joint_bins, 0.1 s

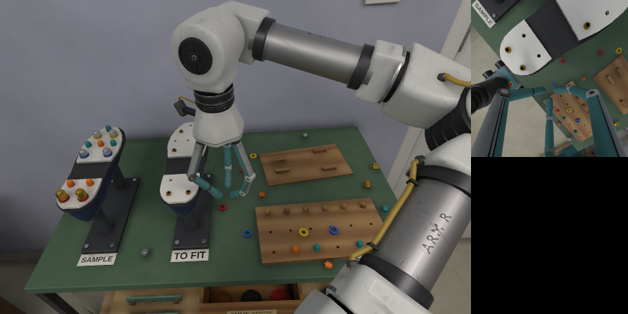R joints 139 48 -93 112 -64 101 -48, 469 -139 153, -1 -1 -100, 41 -91 0, 18, tips 0 -16 198, 14 8 197, -12 7 198. Torso joints 124. Base. Camera 87 -177 590, 74 3 -67, -2 -100 -6

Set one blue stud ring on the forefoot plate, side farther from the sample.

127 132 123 134 123 123 133 36 128 127 129 131 129 129 125 130 130 128 128 128 128
